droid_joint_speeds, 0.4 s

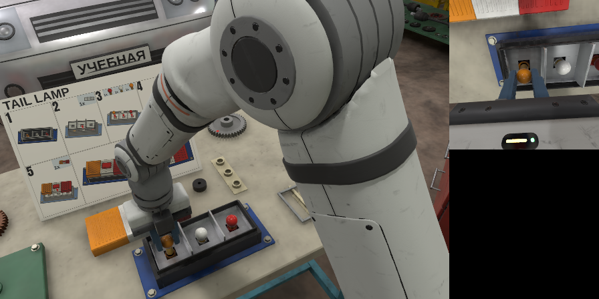R joints -41 24 115 0 42 19, 410 308 76, -1 0 -100, 37 -93 0, 24. Torso joints 430. Camera -4 190 639, 77 -2 -64, -8 -100 -6

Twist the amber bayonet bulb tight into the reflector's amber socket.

[0.00, 0.04, 0.01, 0.00, -0.06, 0.00, 0.83, 0.000]
